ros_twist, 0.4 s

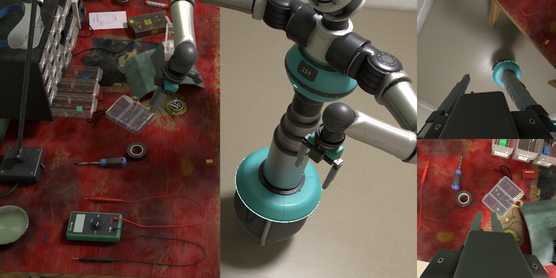R 430 -298 130, 33 -25 -91, -60 -80 0, 21. L 331 230 246, 0 0 -100, 0 -100 0, 80. Camera 1071 483 1274, -47 -39 -79, -72 69 8

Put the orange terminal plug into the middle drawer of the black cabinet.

right_twist: {linear: {x: -0.050, y: 0.232, z: -0.054}, angular: {x: 0.01, y: 0.02, z: 0.11}}
right_gripper: {position: 0.021}
left_twist: {linear: {x: 0.000, y: 0.000, z: 0.000}, angular: {x: 0.00, y: 0.00, z: 0.00}}
left_gripper: {position: 0.080}
